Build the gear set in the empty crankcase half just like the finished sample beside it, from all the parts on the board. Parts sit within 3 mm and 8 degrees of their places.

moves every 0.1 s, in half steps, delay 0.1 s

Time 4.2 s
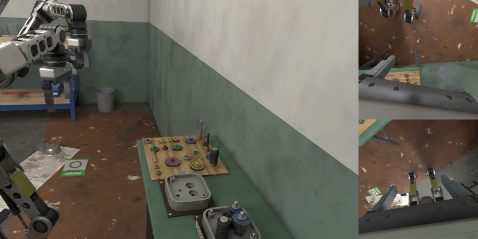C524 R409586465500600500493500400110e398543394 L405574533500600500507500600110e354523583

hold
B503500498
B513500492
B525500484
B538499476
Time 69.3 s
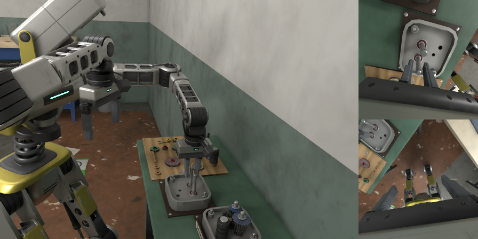C524 R454586423500600500463500407110e431541355 L519640451500600500403500477024e496571518

L502416509
L507398522
L518402554
L527424588
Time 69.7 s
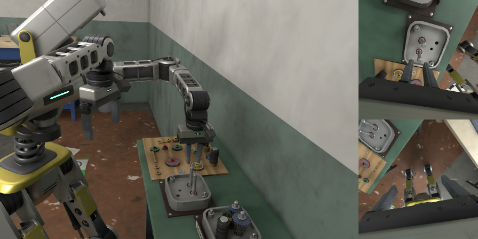C524 R454586423500600500463500407110e431541355 L520627453500600500403500477024e495564521

L533458614
L536488627500500500497
L540514630e461508581
L538528628
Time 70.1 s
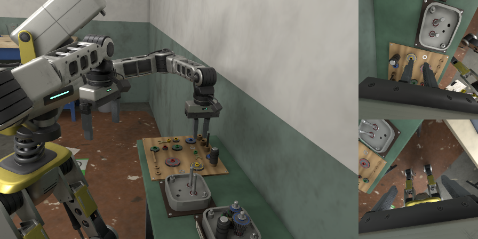C524 R454586423500600500463500407110e431541355 L527613476500600499403500477021e489562537

L538536626
L537542624
L534546617
L531546606
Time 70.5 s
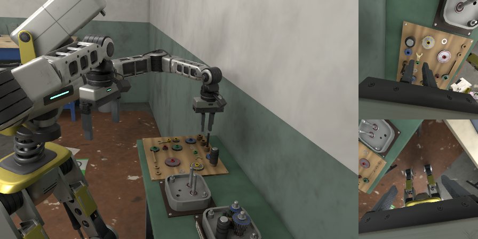C524 R454586423500600500463500407110e431541355 L535620503500600499403500477021e481565551

L525542580
L516532553
L508518527
hold
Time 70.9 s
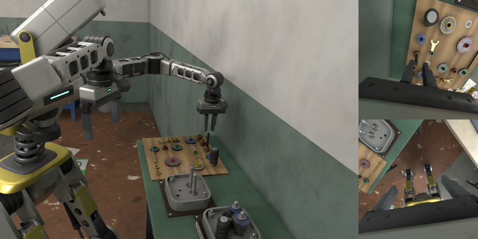C524 R454586423500600500463500407110e431541355 L540629520500600500403500477021e477569555

hold
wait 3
L500498498
hold
L500500498
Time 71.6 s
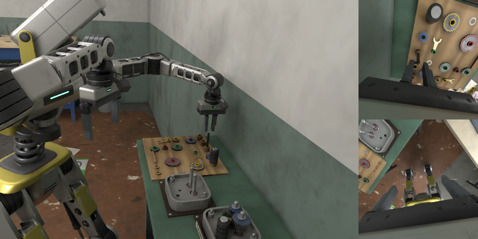C524 R454586423500600500463500407110e431541355 L540630521500600500403500477021e477569556

hold
hold
L500516500
L500532502
L500540502
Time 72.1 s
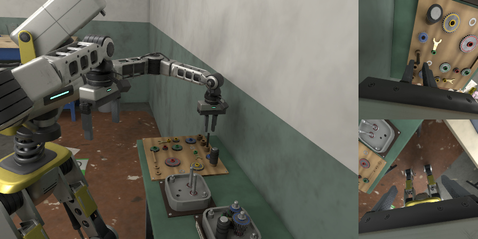C524 R454586423500600500463500407110e431541355 L540630521500600500403500477021e477569555

L500538500
L500530500
L500520502
L500510500
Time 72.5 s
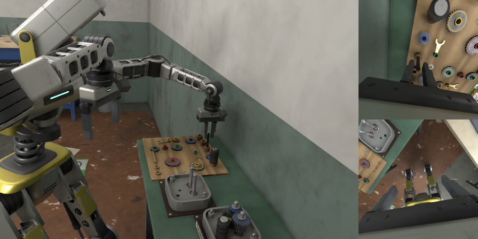C524 R454586423500600500463500407110e431541355 L540639521500600500403500477021e477572555

hold
hold
L500498500500500500479
hold
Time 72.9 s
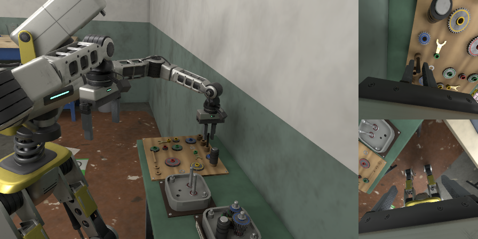C524 R454586423500600500463500407110e431541355 L540640521500600500403500477021e478572555

hold
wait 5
L500500502
hold
hold
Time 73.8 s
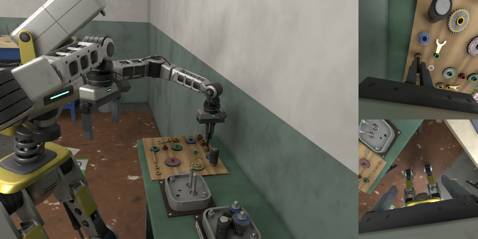C524 R454586423500600500463500407110e431541355 L540640521500600500403500477009e477572555

L500484500
L500466500
L500456500e498482501
L497456495
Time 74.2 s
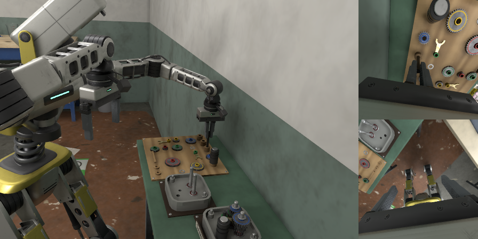C524 R454586423500600500463500407110e431541355 L540638521500600500403500477009e477571555

L489462475
L479470448
L467472414
L457474392
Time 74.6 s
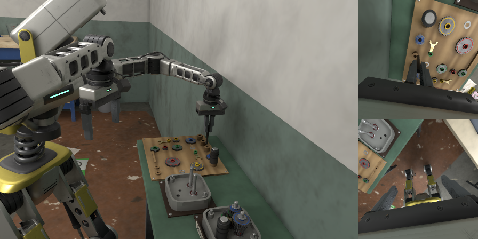C524 R454586423500600500463500407110e432541355 L539629518500600500403500477009e477568555

L452478380e529482462
L451484376
L449490373
L447498373
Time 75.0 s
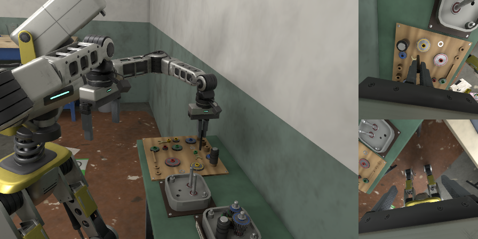C524 R454586423500600500463500407110e431541355 L528624492500600500403500477009e483565548

L447506375
L449512375
L453520382
L459528394e526500414
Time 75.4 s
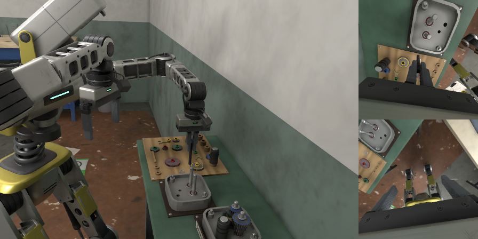C524 R454586423500600500463500407110e431541355 L517625465500600500403500477009e491565532

L469530421e517506434
L479526448e510512455
L489518475e505510479
hold
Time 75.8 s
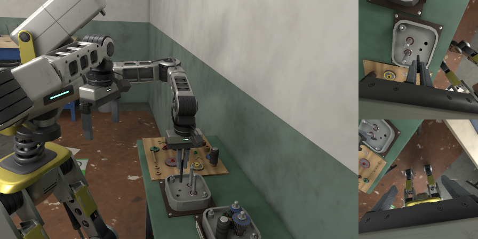C524 R454586422500600500463500407110e431541355 L510630447500600500403500477009e496566517

hold
hold
L502504492
L504510484
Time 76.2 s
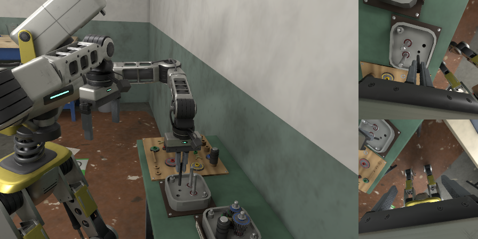C524 R454586423500600500463500407110e432541355 L510631446500600500403500477009e496567516

L503514486
L501516494
L500514498
L500512500
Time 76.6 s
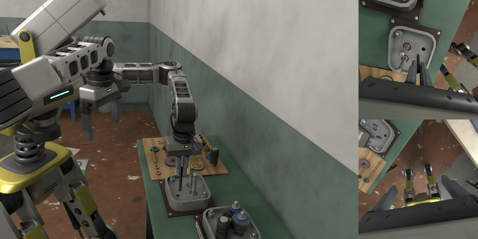C524 R454586423500600500463500407110e432541355 L510634444500600500403500477009e496568514

L500508500
hold
hold
hold
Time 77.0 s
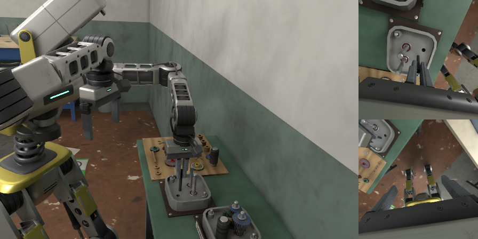C524 R454586423500600500463500407110e432541355 L510636444500600500403500477009e496569514

L500512500
L500526500
L500524500
L500514500
hold
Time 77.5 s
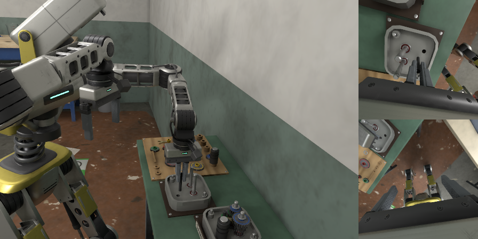C524 R454586423500600500463500407110e432541355 L510640444500600500403500477009e496571513

hold
hold
L500500500500500500513
hold
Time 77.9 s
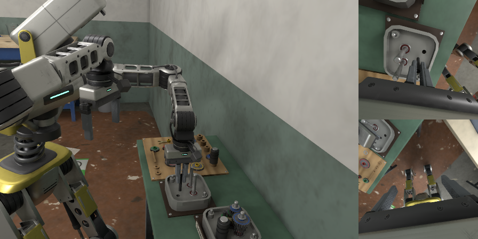C524 R454586423500600500463500407110e432541355 L510641444500600500403500477009e496571513

hold
hold
hold
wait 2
L500476500
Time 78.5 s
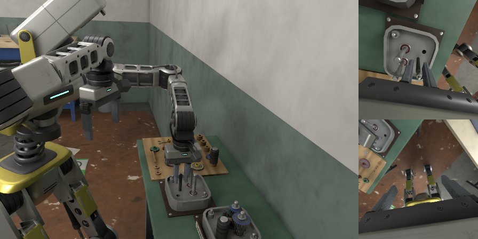C524 R454586423500600500463500407110e432541355 L510641444500600500403500477022e496571513

L499454506
L494446534
L486456569
L481480600
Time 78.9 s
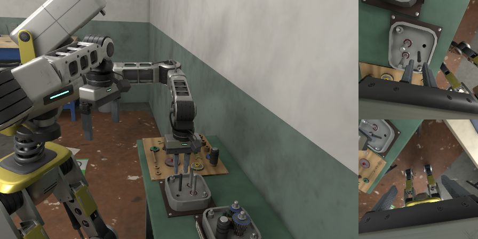C524 R454586422500600500463500407110e432541355 L509632448500600500403500477022e496568517

L475504617
L473520625
L473526625502500500506e439506613
L473532623
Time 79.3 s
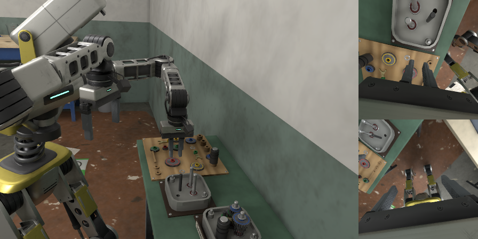C524 R454586423500600500463500407110e431541355 L504633473500600500403500477025e488568540

L474534621
L473536623
L476536622
L478536614
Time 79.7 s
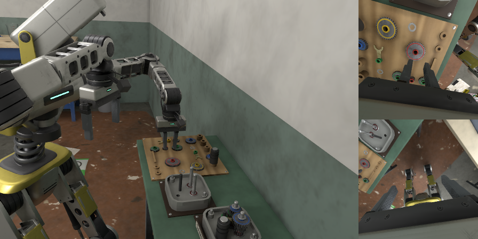C524 R454586423500600500463500407110e431541355 L499639496501600500403500477028e471571561

L478536604
L482530578
L490524553
L496514526
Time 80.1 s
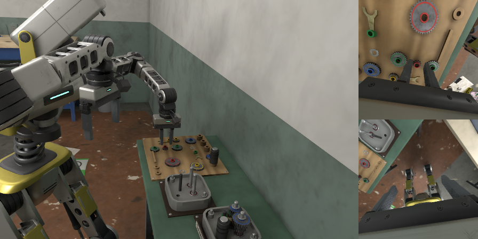C524 R454586423500600500463500407110e431541355 L495646517500600500403500477028e452573573

hold
L500500500
hold
L500502500
L500510500
L500518502
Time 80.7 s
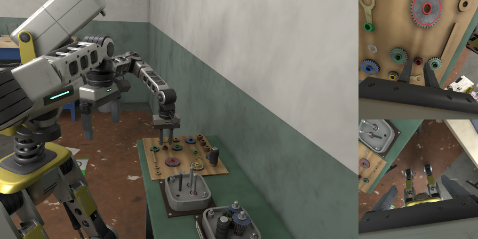C524 R454586423500600500463500407110e431541355 L494649521500600500403500477028e450573574

L500520502
L500518500
hold
hold
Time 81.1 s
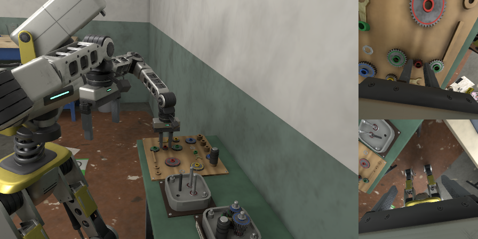C524 R454586423500600500463500407110e431541355 L494653521500600500403500477028e451573574

L500500500
L500500500500500500472
hold
hold
hold
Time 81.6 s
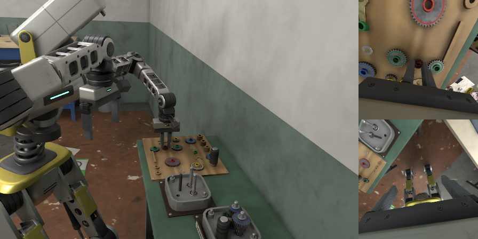C524 R454586423500600500463500407110e431541355 L494653521500600500403500477017e451573574

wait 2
L500482500
L501462496
L505438487
L510424476
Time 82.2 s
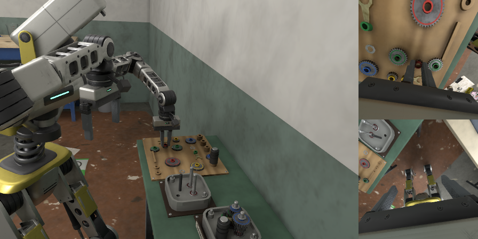C524 R454586423500600500463500407110e431541355 L494650521500600500403500477017e450573574

L518418451
L525420426
L534434405e588480449
L537450396e595472436
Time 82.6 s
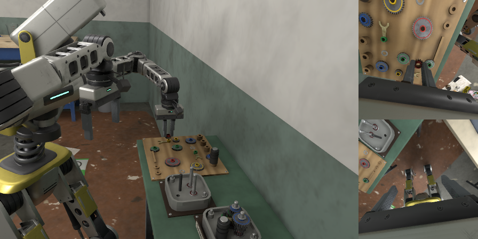C524 R454586423500600500463500407110e431541355 L498632511500600500403500477017e458571570

L538466390e596474422
L541478386e591476410
L541488384e582480402
L541494384e571488397
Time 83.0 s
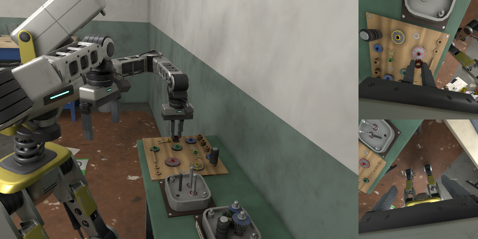C524 R454586423500600500463500407110e432541355 L505624491500600501403500477017e478566554

L539502384498500500500e559490397
L541506386e550496392
L539508392
L532510405
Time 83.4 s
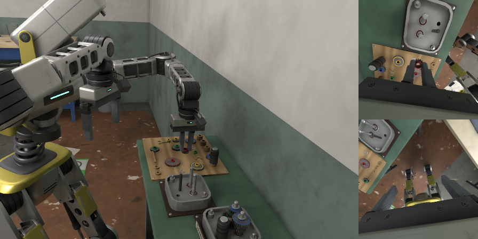C524 R454586423500600500463500407110e431541355 L513623466500600501403500477017e492564531

L525514428
L517514453
L511510478
hold
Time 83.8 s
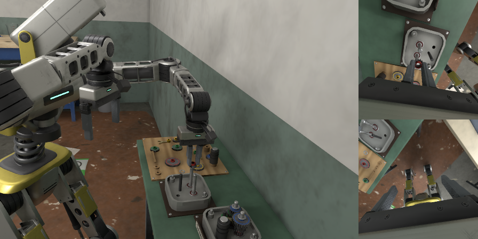C524 R454586422500600500463500407110e431541355 L520626447500600500403500477017e496565515

hold
hold
hold
L502502484
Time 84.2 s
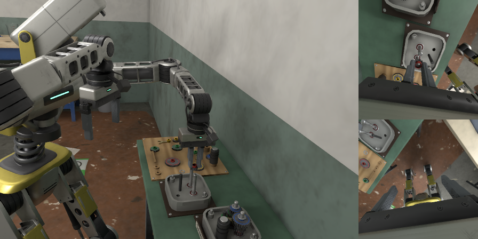C524 R454586423500600500463500407110e431541355 L521627446500600500403500477017e496566514

L505506468
L505510470
L503510486
L501512496
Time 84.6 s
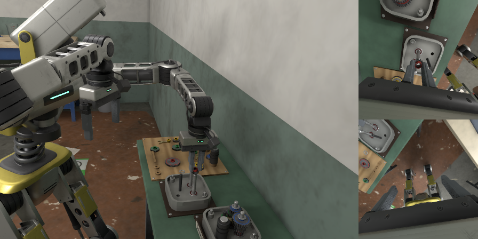C524 R454586422500600500463500407110e431541355 L521628442500600500403500477017e497566509

L502514500
hold
hold
L500500500
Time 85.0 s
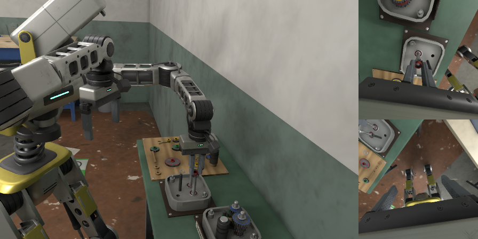C524 R454586423500600500463500407110e431541355 L522630441500600500403500477017e497568509

hold
L500502500
L500518500
L500538500
L500558500
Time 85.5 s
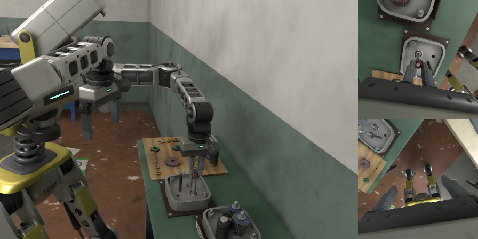C524 R454586423500600500463500407110e431541355 L522632441500600500403500477017e497568509

L500568500
L500560500
L499544498
L500524500
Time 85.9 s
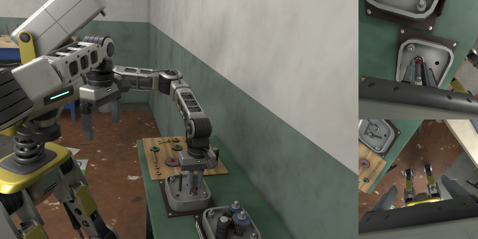C524 R454586423500600500463500407110e431541355 L522645441500600500403500477017e497574507

L500508500
hold
hold
L500502500500500500511
hold
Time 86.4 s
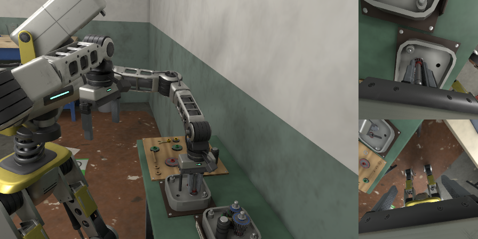C524 R454586423500600500463500407110e431541355 L522647441500600500403500477017e497576507

hold
hold
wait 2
L500478500
L500454500
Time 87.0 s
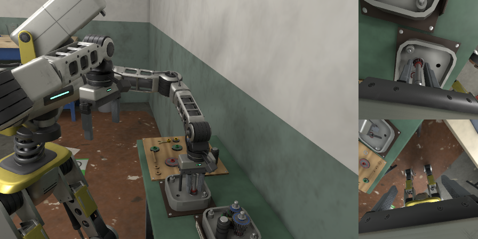C524 R454586423500600500463500407110e431541355 L522647441500600500403500477028e497576507

L500428500
L499414506
L488414534
L476432568e489456573
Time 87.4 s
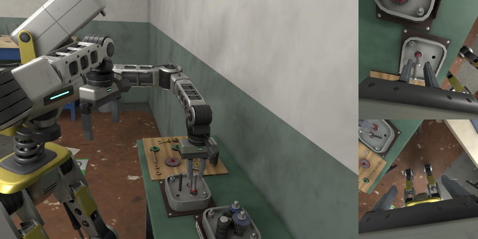C524 R454586422500600500463500407110e431541355 L521631442500600500403500477028e497570509

L468466593e482476596
L463500606e473500607
L462528610e465514607
L463542608e455514605
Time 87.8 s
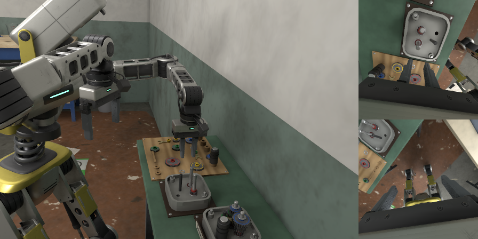C524 R454586423500600500463500407110e432541355 L514626462501600500403501477028e493565528

L463552604
L465558597
L470562585
L473562572
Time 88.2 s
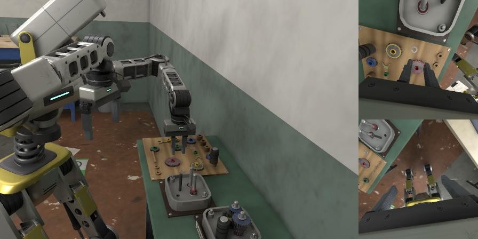C524 R454586423500600500463500407110e431542355 L507638484500600500403500477028e483569548

L482554551
L488542532
L494524515
hold
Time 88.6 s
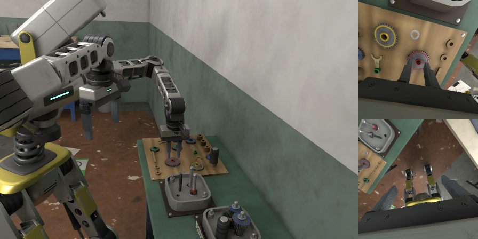C524 R454586423500600500463500407110e431542355 L503648494500600500403500477028e476573557

hold
hold
L500510498
L500518500
L500522500
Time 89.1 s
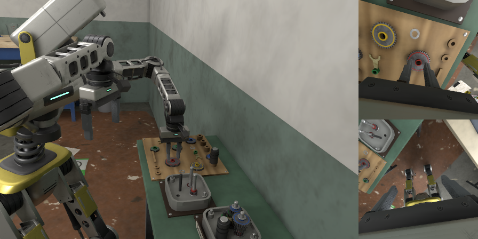C524 R454586423500600500463500407110e431542355 L503650494500600500403500477028e475573557

L500518500
hold
hold
hold
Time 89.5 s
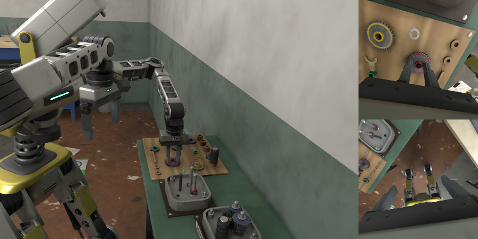C524 R454586423500600500463500407110e431542355 L503653494500600500403500477028e476575556

L500500500500500500472
hold
hold
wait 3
L500484500
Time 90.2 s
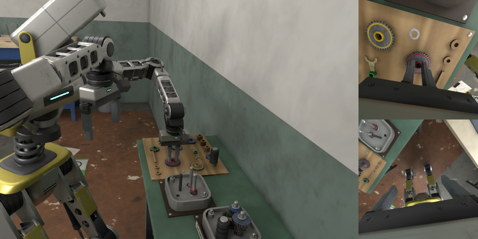C524 R454586423500600500463500407110e431542355 L503653494500600500403500477017e476575556

L500466498
L504442491
L509426479
L518418459e525472471
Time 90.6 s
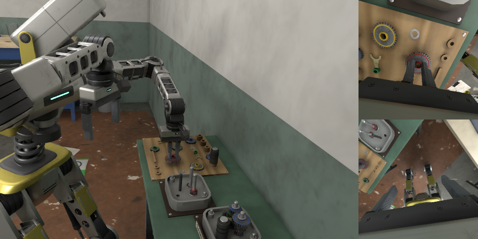C524 R454586423500600500463500407110e431542355 L503648493500600500403500477017e475573557

L527420436e542468450
L536434418e554472428
L540452409e554478418
L540470409e549484415
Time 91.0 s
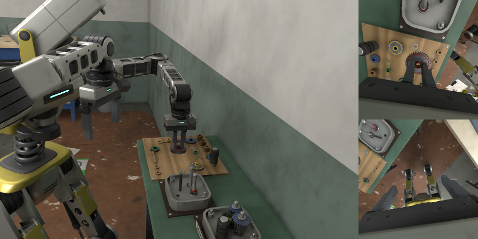C524 R454586423500600500463500407110e432541355 L509630481500600500403500477017e483567548

L536482416
L527496436
L518504459
L509504479
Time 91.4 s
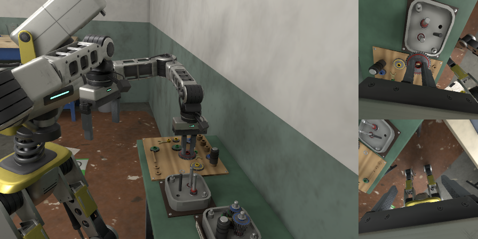C524 R454586422500600500463500407110e431541355 L516626463500600501403500477017e492565531

hold
hold
hold
L505502481
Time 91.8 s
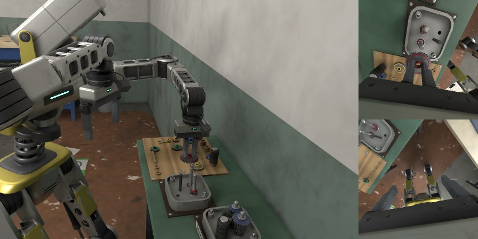C524 R454586423500600500463500407110e431541355 L517626461500600500403500477017e493565528

L509504461
L510504457
L508504465
L505506479
